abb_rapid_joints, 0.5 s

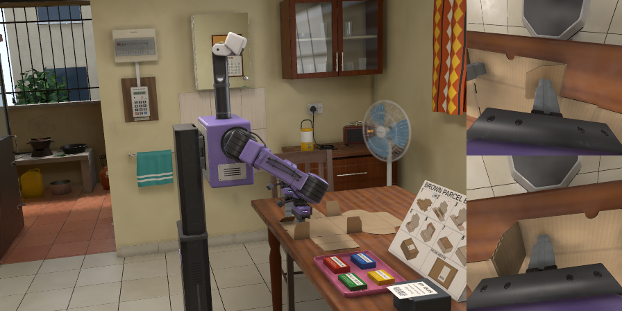R joints 56 28 86 108 -93 -98 109, 343 -37 770, -4 0 -100, -7 100 0, 0. L joints 54 58 91 122 -90 -75 80, 342 135 797, -8 -26 -96, 7 96 -27, 0. Torso joints 782. Base. Camera -240 -1903 1476, 16 97 -18, 98 -17 -6
T_ROB_R: MoveAbsJ [56.4,28.5,85.8,108.1,-92.5,-97.8,109.3], vmax, fine, tool0;
T_ROB_R: g_MoveTo 0.0;
T_ROB_L: MoveAbsJ [54.4,58.1,91.0,121.9,-89.9,-75.2,80.1], vmax, fine, tool0;
T_ROB_L: g_MoveTo 0.0;
Set_torso [782.2];
Set_base [0.0,0.0,0.0];

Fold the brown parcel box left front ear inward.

T_ROB_R: MoveAbsJ [56.6,28.6,85.9,107.7,-91.5,-97.7,108.5], vmax, fine, tool0;
T_ROB_L: MoveAbsJ [57.4,44.8,85.9,116.8,-92.4,-93.6,99.6], vmax, fine, tool0;
